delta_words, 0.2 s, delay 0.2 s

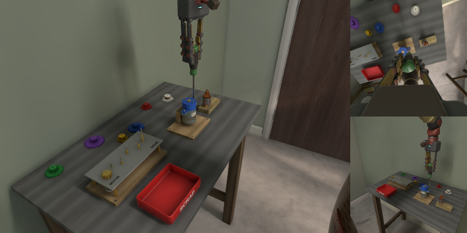R 50 283 800, 0 100 0, 74 0 67, 33. Camera 550, -2 55 84, 100 3 0

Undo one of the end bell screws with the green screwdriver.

R right 2 up 1 away 2 cw 54 close 33
